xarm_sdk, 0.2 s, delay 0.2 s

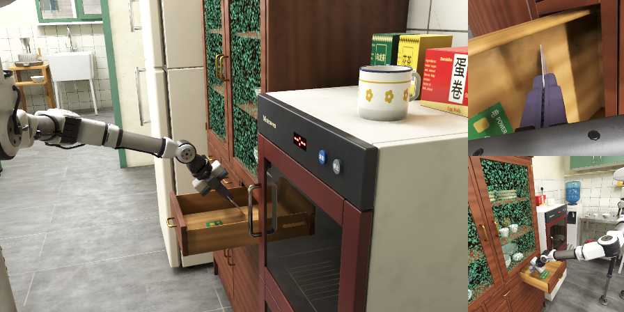R 917 -114 69, 44 -43 -79, 56 -55 62, 0. Camera -181 -777 641, 82 48 -32, 49 -87 -3
arm.set_servo_cartesian([916.6, -114.1, 69.3, 141.8, -0.1, 45.4])
arm.set_gripper_position(3)

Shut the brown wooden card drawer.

arm.set_servo_cartesian([916.2, -114.3, 69.5, 141.8, -0.1, 45.4])
arm.set_gripper_position(196)
